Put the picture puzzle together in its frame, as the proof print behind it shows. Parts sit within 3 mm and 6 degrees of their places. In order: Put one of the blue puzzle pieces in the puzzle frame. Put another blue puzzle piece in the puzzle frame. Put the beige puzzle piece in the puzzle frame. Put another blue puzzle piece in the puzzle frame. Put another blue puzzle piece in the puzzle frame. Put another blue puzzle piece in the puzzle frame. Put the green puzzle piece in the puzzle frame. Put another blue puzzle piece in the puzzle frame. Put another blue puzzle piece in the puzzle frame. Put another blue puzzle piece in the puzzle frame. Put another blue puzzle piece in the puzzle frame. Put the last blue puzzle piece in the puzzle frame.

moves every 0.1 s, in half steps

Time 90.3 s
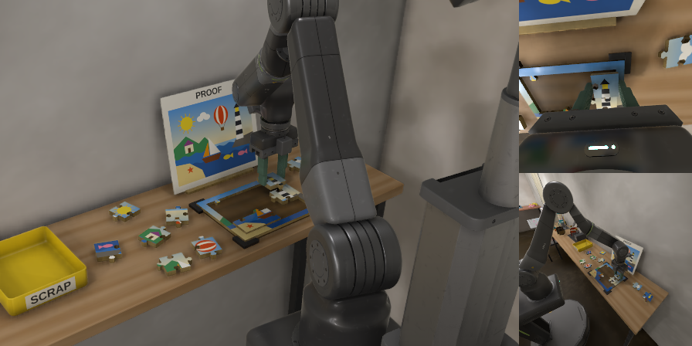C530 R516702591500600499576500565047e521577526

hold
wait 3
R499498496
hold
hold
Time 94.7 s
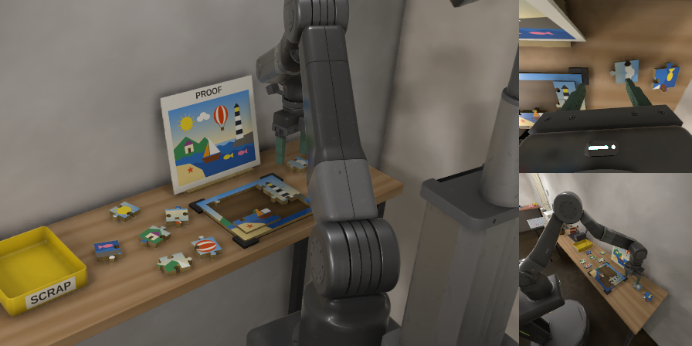C530 R528697611500600499569501572075e528586538

R527522543503494500500
R516522524
R506518510
R500508503
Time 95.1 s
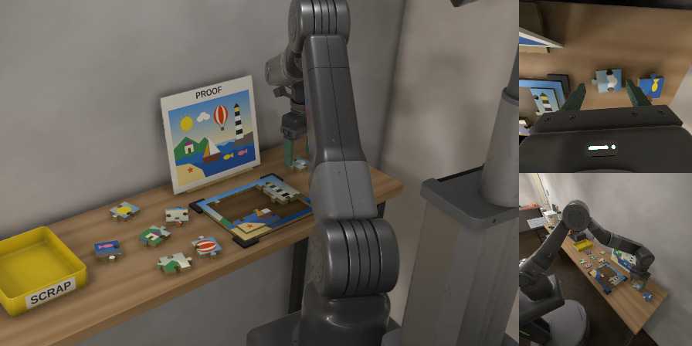C530 R533702620499600500567501574075e530592543

hold
hold
R500502500
R500506500
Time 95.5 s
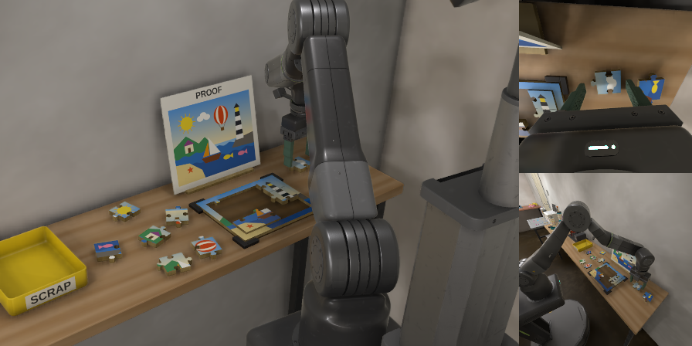C530 R533703621500600500567500574075e530592544

R500510500
R500508500
R500508500
R499506499
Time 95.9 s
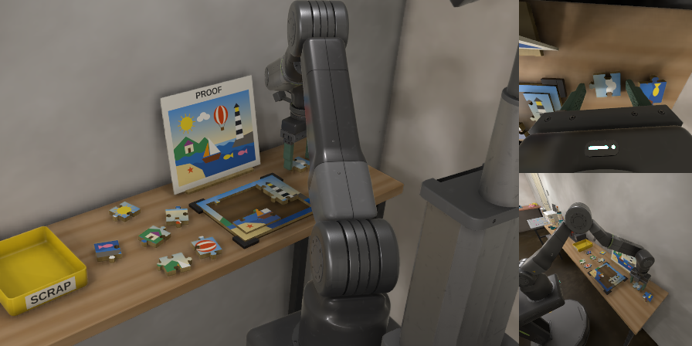C530 R533706621500600500567500574075e530594545

R499504499
hold
hold
R500498497501500499477
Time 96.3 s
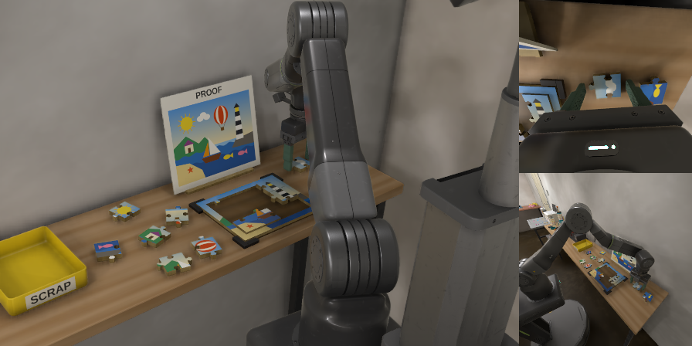C530 R533706621500600500567500574075e530594545

hold
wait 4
R499498499500500500493
R499498499500500500504
hold
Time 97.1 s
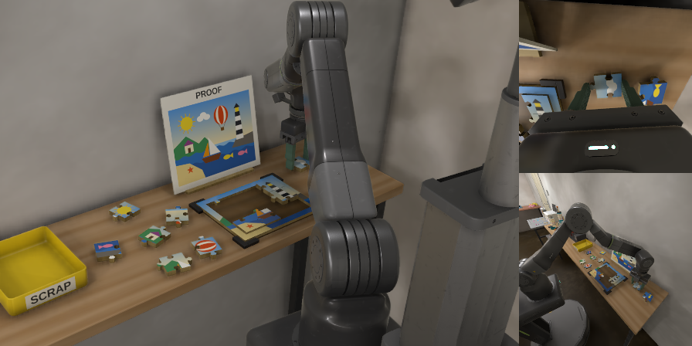C530 R533706621500600500567500574058e530594545

hold
hold
R500498497
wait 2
R499484496500498500500
R495468491500494500500
R479456473503478500500
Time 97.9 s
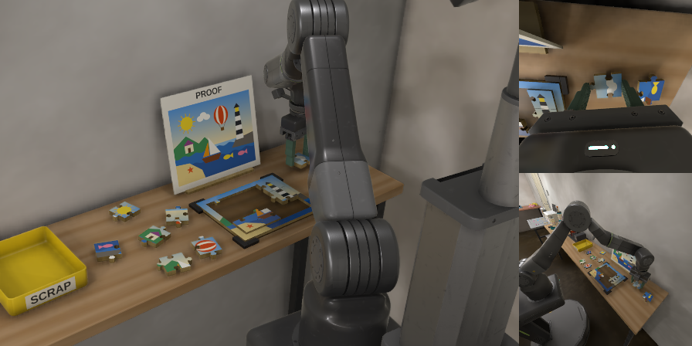C530 R532702620500600501564500577058e530592544

R461454449504458499500
R446462430510440499500
R438474421513432499500
R437484417511428498500
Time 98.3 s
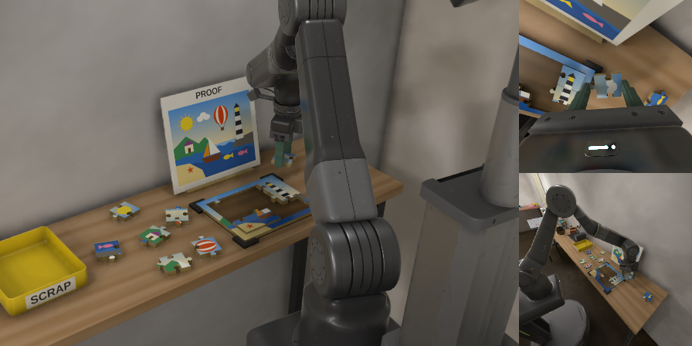C530 R522696607499600507530494595058e525579531

R436492415507428496500
R436498412499428496500
R438504411493428495500
R440510414489430494500
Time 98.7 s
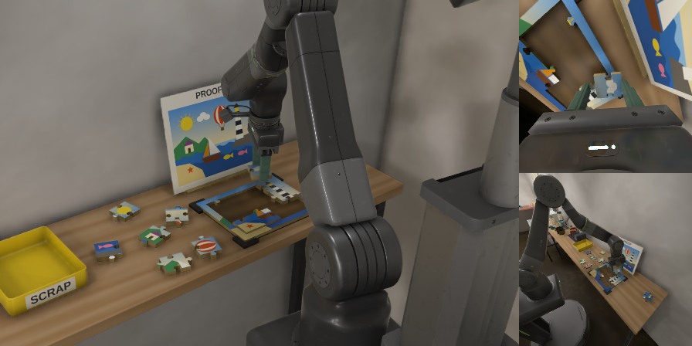C530 R508695589498600507476492597058e519572519

R444516421488436495500
R454522436492448497500
R468526451496462498500
R482524471497478500500
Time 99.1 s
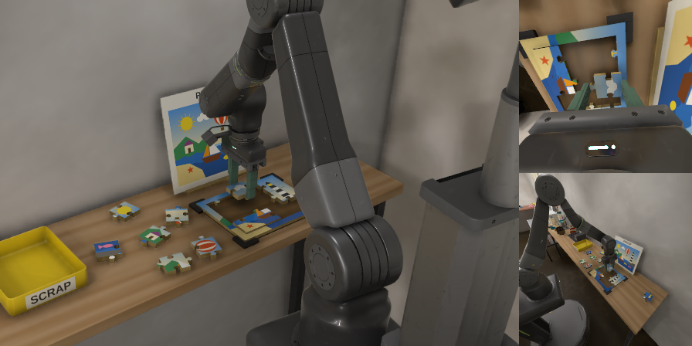C530 R498700575500600501440499580058e513571515

R491518487499490501500
R498510494
hold
R501500499500500500500
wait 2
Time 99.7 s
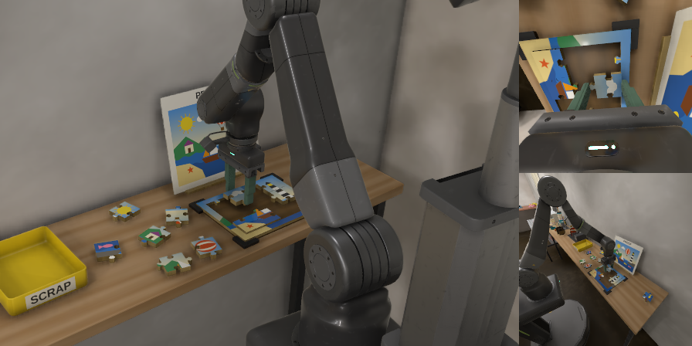C530 R497703573500600500436500577058e511573516

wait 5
R501500499
R501502499
R501504499
R500506500
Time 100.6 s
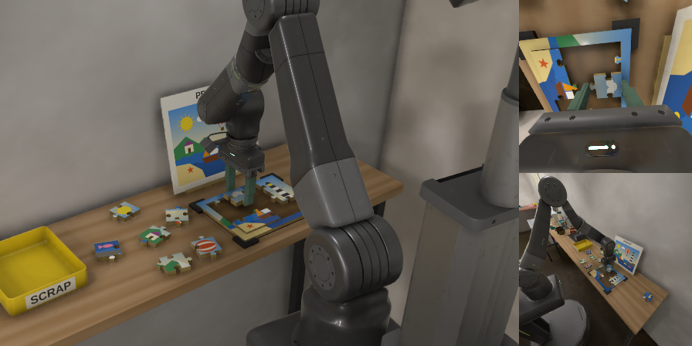C530 R497703573500600500436500577058e511573516

R500506500
R500504500
R500504500
hold
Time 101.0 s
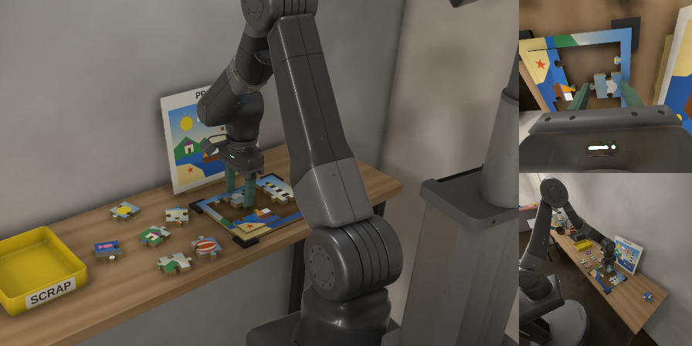C530 R497705573500600500436500577058e511574517

hold
hold
R500498497501500499510
R500498497501500499508
hold
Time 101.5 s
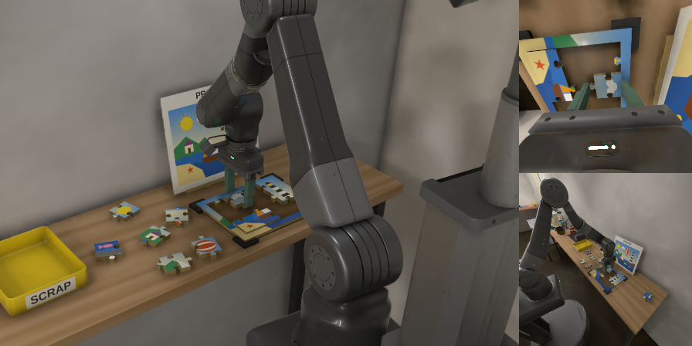C530 R497705573500600500436500577058e510574517

hold
hold
hold
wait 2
R501486499
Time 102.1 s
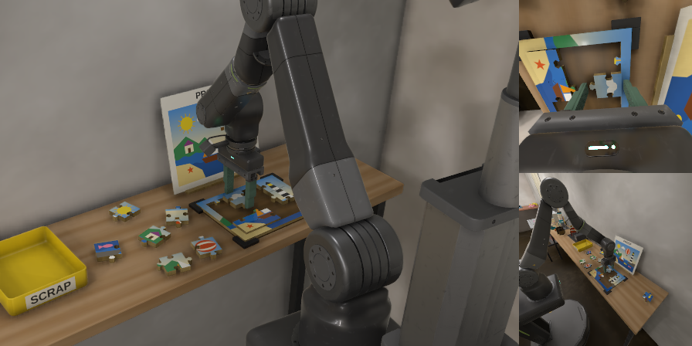C530 R497705573500600500436500577066e510574517

R496472496501498501500
R477460486503496503500
R452456473504494502500
R429462464510490505500
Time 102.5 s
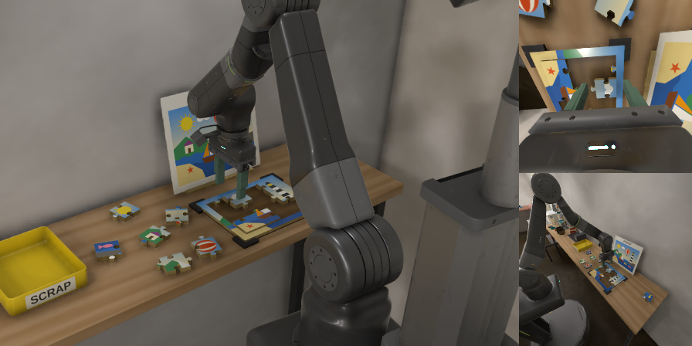C530 R490697570499600503433497574066e511569511

R414474463512488508500
R407484467512488508500
R404490470509488508500
R404496470504488504500
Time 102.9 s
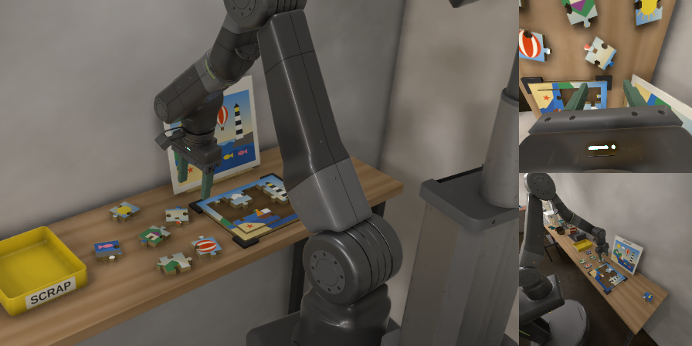C530 R472694563493599511428488568066e505567502

R404502473497488500500
R404506478492488497500
R406510481488490492500
R412514485489490491500
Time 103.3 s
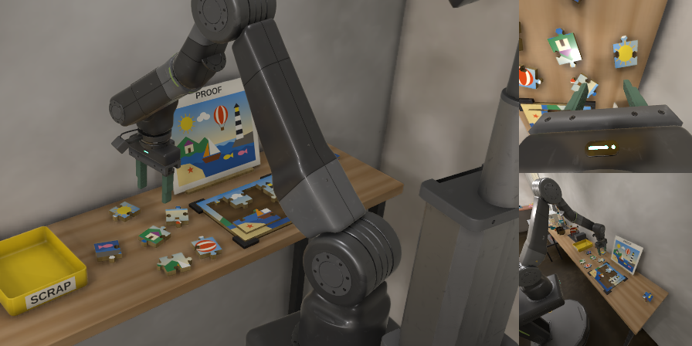C530 R451695559496600505422494562066e493573501

R418518489491490492500
R435522493493492495500
R454526496
R475522498500498500500
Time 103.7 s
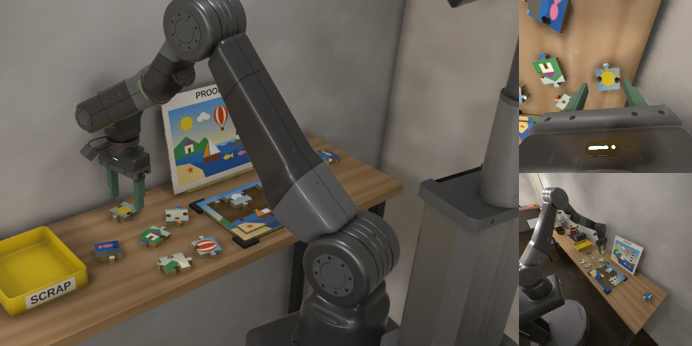C530 R435701557500600500418500558066e482582504

R489516499
R497508500
hold
hold
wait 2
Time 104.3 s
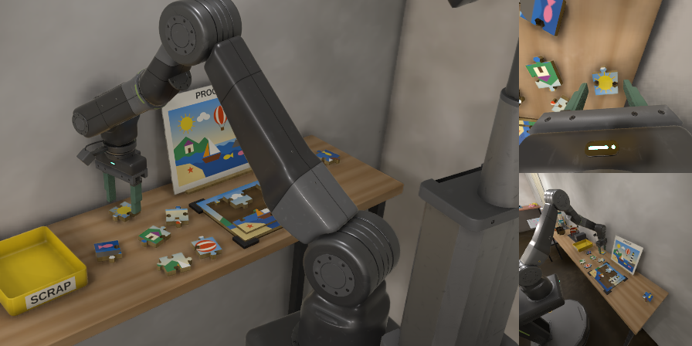C530 R434703557500600500418500557066e481584504

R503498500
R504498502
hold
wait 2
R503502500
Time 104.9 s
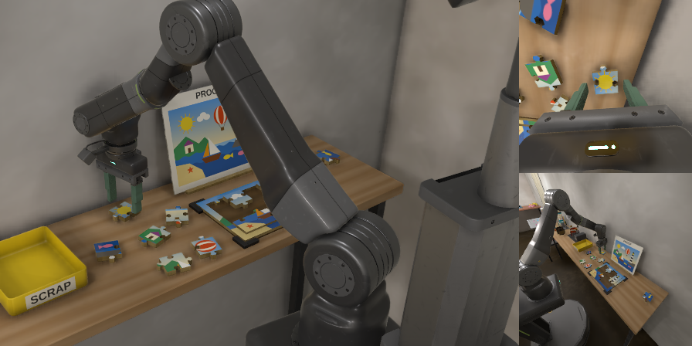C530 R434703557500600500418500557066e481583504

R503506500
R503510500
R503510500
R503510500499498501500
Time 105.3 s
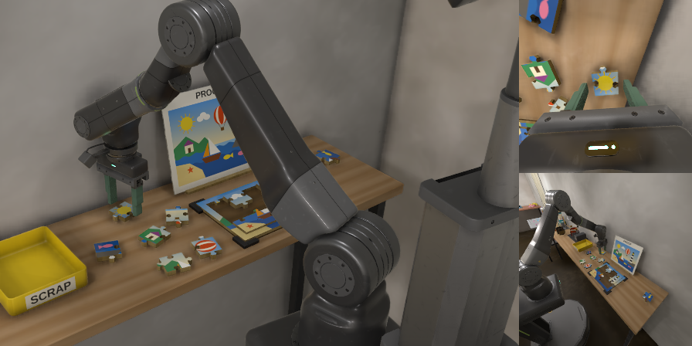C530 R435705558500600500418500557066e480585505

R501506499
R501504499
hold
R501500499500500500475
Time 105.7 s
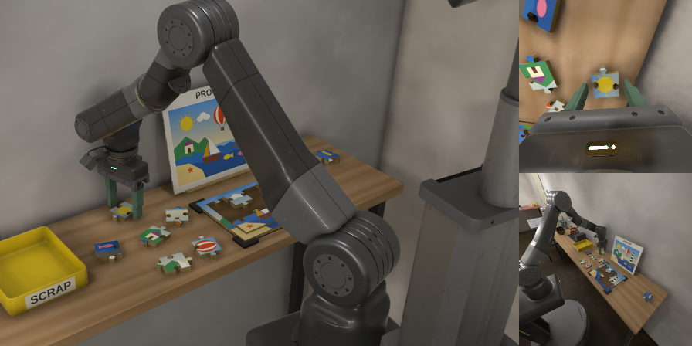C530 R435706557500600500418500557066e480585506

hold
hold
hold
hold
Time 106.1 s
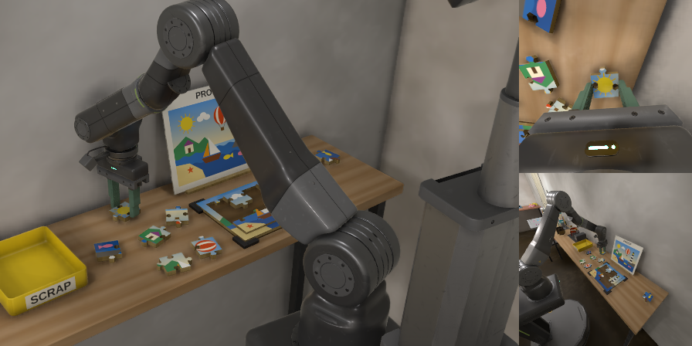C530 R434706557500600500418500557047e480585506

hold
hold
R503498500501500501493
R503498500501500501504
hold
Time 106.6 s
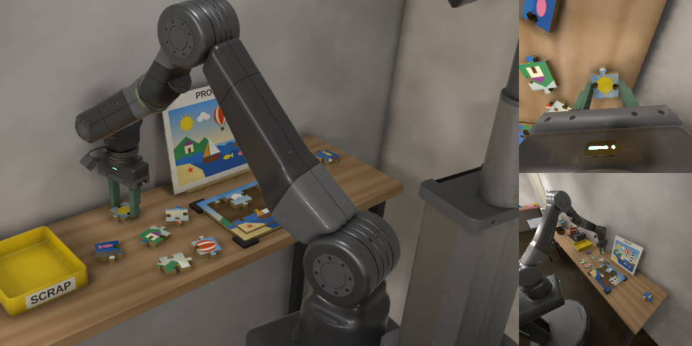C530 R435706558500600500418500557047e480585505

hold
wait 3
R503482500500504500500
R507466499500512500500
R523460501500538500500
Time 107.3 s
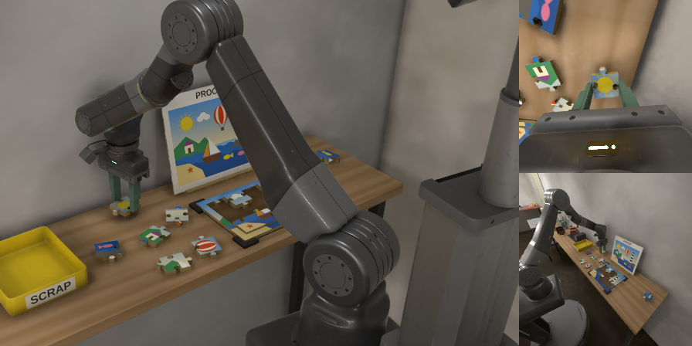C530 R436702558500600500422500563047e481583505

R539466505500566500500
R548472509501584501500
R550480509503592503500
R550486509501594504500
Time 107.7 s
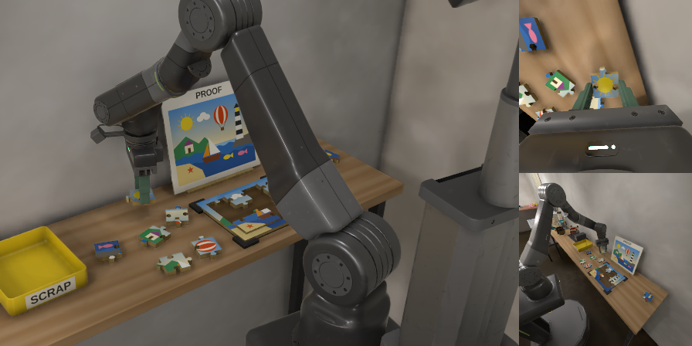C530 R444697559499600502466498594047e488577503

R552488510501594504500
R552490510501592504500
R550492509501592504500
R552494507500594506500
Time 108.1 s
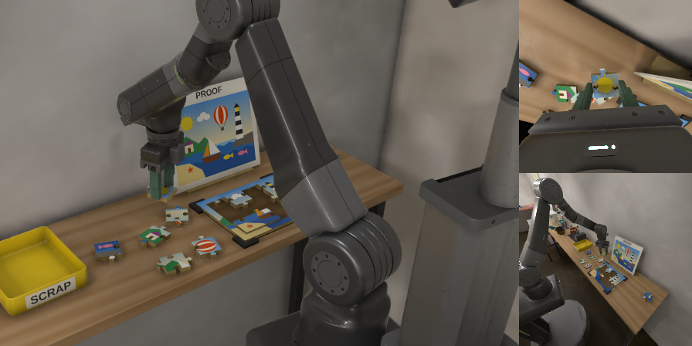C530 R456695562497600504543498590047e495573503

R552494507498594504500
R552496507496594504500
R552498507497594503500
R552500507496594501500
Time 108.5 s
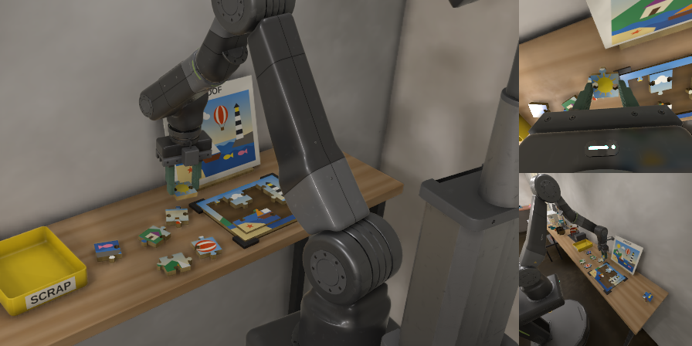C530 R466695563497600504588501548047e501570504

R551502506496594501500
R552504505494594500500
R552506507494592500500
R549508507496590498500
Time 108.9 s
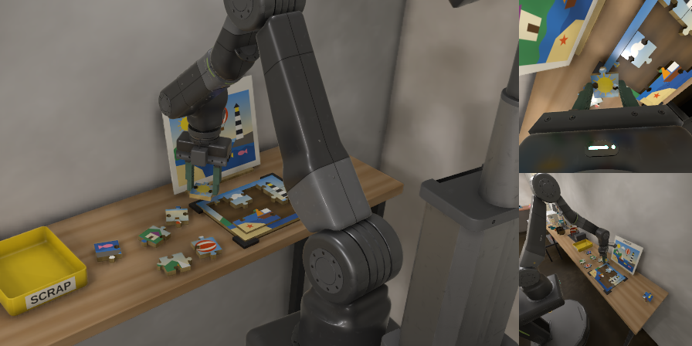C530 R478696565499600501596501471047e505570507

R548512506497586500500
R541514504499574499500
R532516503499558499500
R521518503500538500500
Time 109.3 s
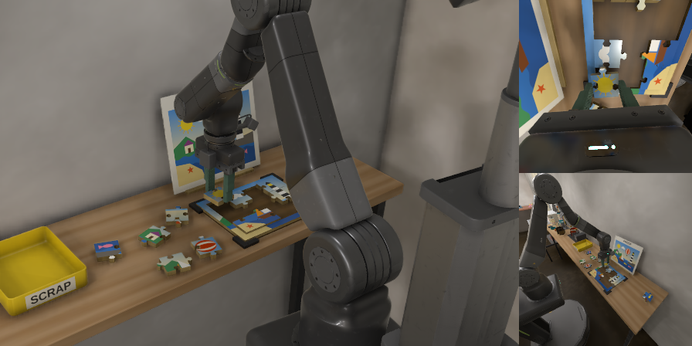C530 R486699566500600500572500431047e507570510

R513518499500522500500
R506510498500510500500
R501502499
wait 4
R499500499
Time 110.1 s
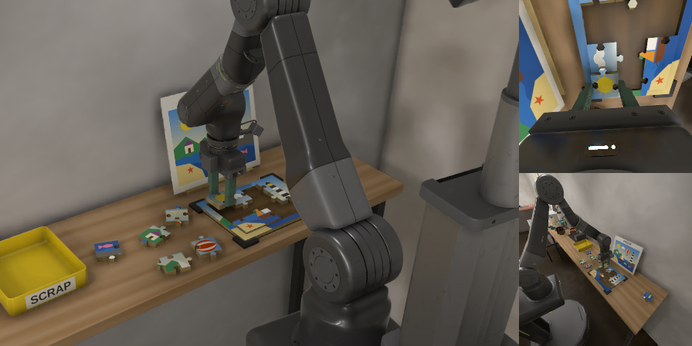C530 R487701567500600500565500424047e507571511

hold
hold
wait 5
R501500499
R503504497
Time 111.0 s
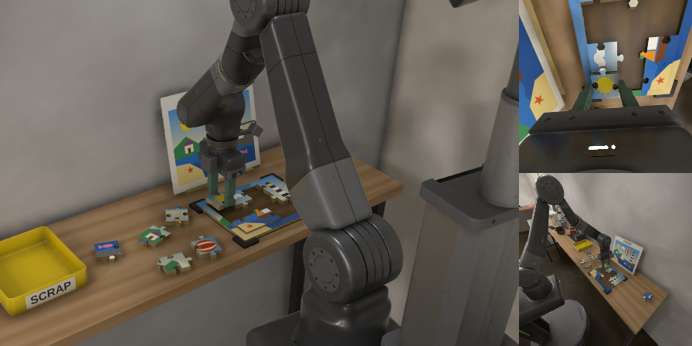C530 R487702567500600500565500424047e507571511

R501506499
R501506499
R500506497
R500506497
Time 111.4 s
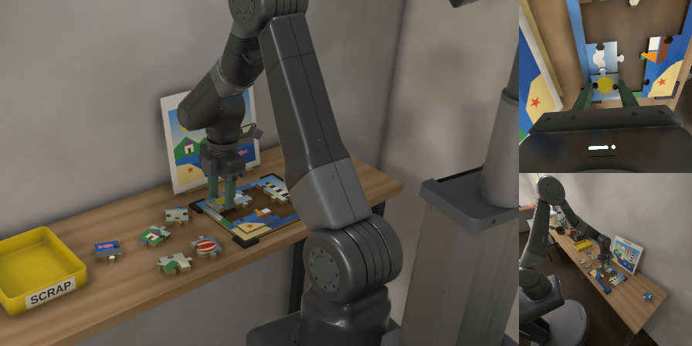C530 R487704566500600500565500424047e506572512

R501506499
R501508499
R501508499
hold
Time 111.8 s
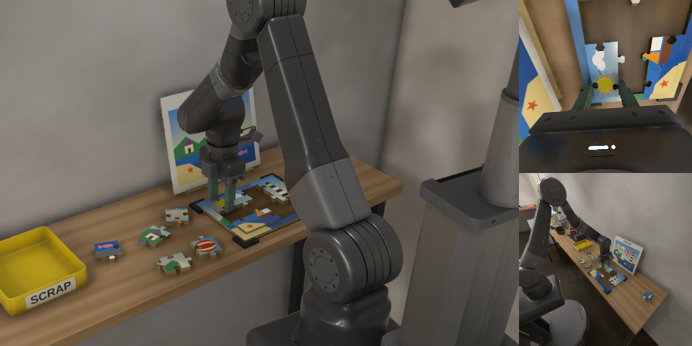C530 R487705566500600500565500424047e506573513

hold
R501500499500502500510
R501500499500502500508
hold
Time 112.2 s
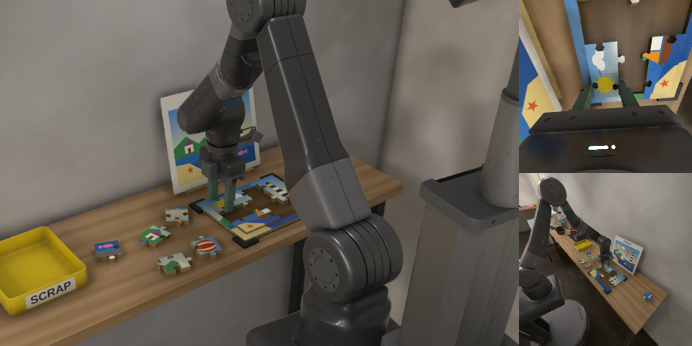C530 R487705566500600500564500423047e506573513

hold
hold
R500498500
hold
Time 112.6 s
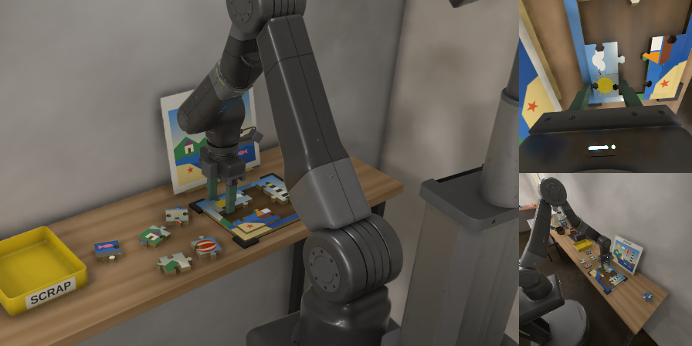C530 R487705567500600500564500423055e506573513

hold
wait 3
R500484497
R498470494501498501509
R480460478501494501500
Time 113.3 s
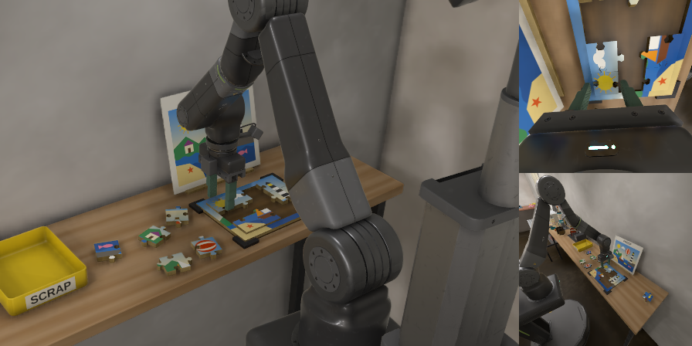C530 R487702566500600500565501424055e507571511

R459460459501488501500
R440468441503484500500
R432480432503480500500
R427492429501478501500
